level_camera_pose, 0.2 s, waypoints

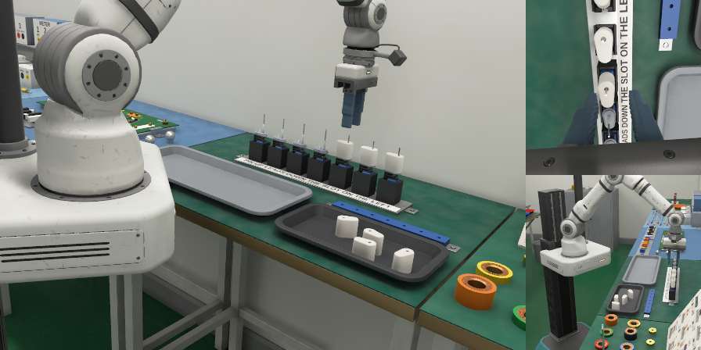R 208 249 1085, 0 100 -2, -59 -2 -81, 31. Base. Camera 1212, 2 33 94, 100 -7 0
R552562521500600498441498419031 B500500500

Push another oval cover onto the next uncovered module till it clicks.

R550559509499600498450498413031
